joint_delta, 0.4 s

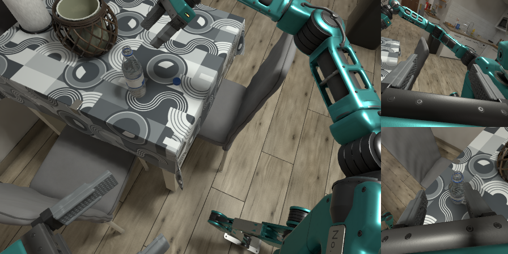R joints 98 61 -87 62 -53 67 -52, 608 -379 271, 51 58 -63, 75 -66 0, 66. L joints 66 28 -27 95 -45 79 -26, 386 45 432, -37 -93 -7, -91 35 21, 94. Torso joints 106. Camera 318 51 716, 15 -43 -89, -91 -41 4

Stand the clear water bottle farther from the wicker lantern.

R478363516267518561398500 L500500500500500500500500
